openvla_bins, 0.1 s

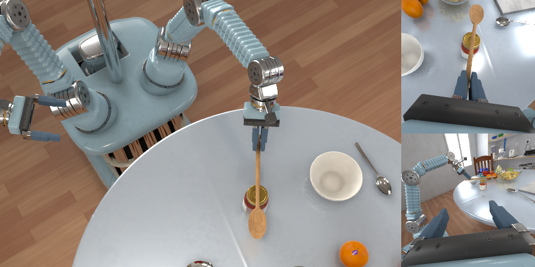R -386 -36 1491, 98 12 13, -5 90 -44, 94. L 162 33 1527, -3 87 49, -100 -5 3, 11. Camera 1540, -1 -43 -90

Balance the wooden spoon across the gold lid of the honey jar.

128 128 128 128 128 128 255 128 130 131 124 128 128 3
